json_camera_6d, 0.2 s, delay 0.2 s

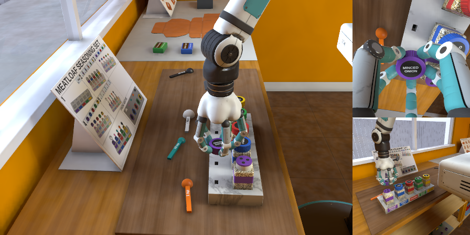R 106 67 867, 4 85 53, 73 34 -60, 40, tips 0 -28 146, 27 -8 146, 16 22 145, -16 22 146, -27 -9 146. Base. Camera 660, -4 -85 -53
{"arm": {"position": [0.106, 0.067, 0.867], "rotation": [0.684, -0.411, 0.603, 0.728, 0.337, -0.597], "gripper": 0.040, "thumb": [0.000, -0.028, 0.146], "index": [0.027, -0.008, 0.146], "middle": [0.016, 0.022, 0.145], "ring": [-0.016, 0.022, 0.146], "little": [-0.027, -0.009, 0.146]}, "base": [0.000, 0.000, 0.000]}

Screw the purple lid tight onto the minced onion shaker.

{"arm": {"position": [0.145, 0.063, 0.831], "rotation": [-0.011, -0.530, 0.848, 0.999, -0.041, -0.013], "gripper": 0.025, "thumb": [0.000, -0.017, 0.141], "index": [0.009, -0.003, 0.138], "middle": [0.007, 0.011, 0.139], "ring": [-0.005, 0.007, 0.138], "little": [-0.010, -0.004, 0.138]}, "base": [0.000, 0.000, 0.000]}
